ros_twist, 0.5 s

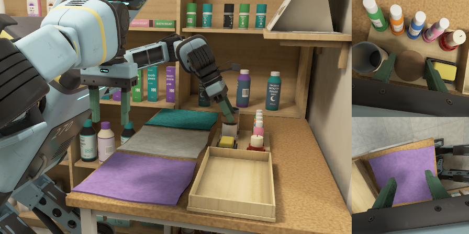R 323 -201 182, -1 -1 -100, -100 1 1, 57. L 563 212 93, 50 -2 -86, -1 -100 1, 55. Base. Camera 620 -892 397, -20 94 -27, 98 22 2

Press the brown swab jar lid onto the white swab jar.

right_twist: {linear: {x: 0.000, y: 0.000, z: 0.000}, angular: {x: 0.00, y: 0.00, z: 0.00}}
right_gripper: {position: 0.057}
left_twist: {linear: {x: 0.001, y: -0.001, z: -0.015}, angular: {x: 0.01, y: 0.00, z: 0.02}}
left_gripper: {position: 0.045}
cmd_vel: {linear: {x: 0.000, y: 0.000}, angular: {z: 0.000}}
